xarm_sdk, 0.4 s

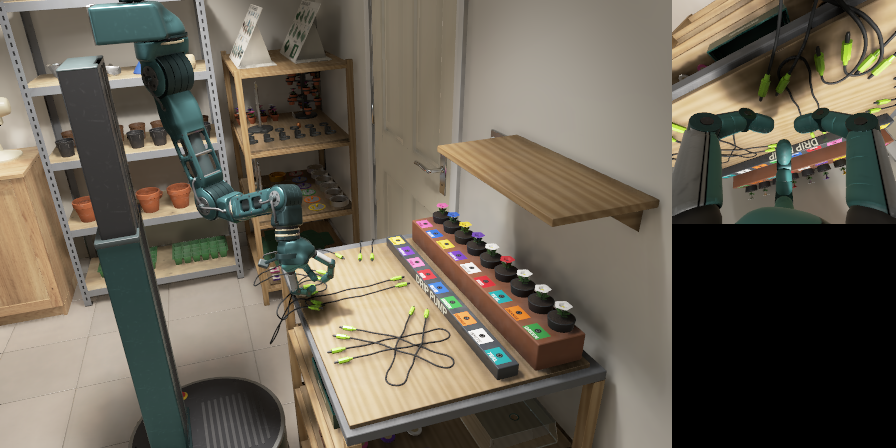R 351 -335 86, 47 1 -88, 72 57 39, 26, tips 0 -21 136, 18 11 136, -18 11 136. Base. Camera 75 -1482 808, 25 87 -43, 95 -30 -5
arm.set_servo_cartesian([351.0, -334.8, 85.7, 156.4, 15.0, 121.7])
arm.set_gripper_position(149)
arm.move_thumb(0.0, -21.3, 136.2)
arm.move_index(18.4, 10.6, 136.4)
arm.move_middle(-18.4, 10.6, 136.4)
base.move(0.0, 0.0, 0.0)

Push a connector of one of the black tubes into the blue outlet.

arm.set_servo_cartesian([338.1, -341.4, 74.9, 165.2, 12.4, 134.4])
arm.set_gripper_position(152)
arm.move_thumb(0.0, -21.7, 136.3)
arm.move_index(19.3, 10.5, 136.5)
arm.move_middle(-19.3, 10.5, 136.5)
